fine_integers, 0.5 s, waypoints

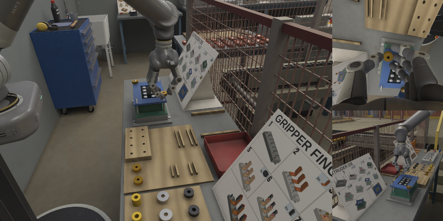R 614 36 1012, -4 -1 -100, -99 11 4, 25, tips 0 -23 176, 30 17 177, 0 25 179, -30 16 177. Base. Camera 340 -745 1427, 29 80 -53, 93 -36 -4
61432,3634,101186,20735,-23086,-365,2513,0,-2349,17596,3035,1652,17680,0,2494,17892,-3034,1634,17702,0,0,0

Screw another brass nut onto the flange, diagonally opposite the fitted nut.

61466,3627,100975,20732,-23086,-359,1015,0,-1696,17377,3034,1702,17722,0,1426,17588,-3034,1680,17737,8,-3,-1
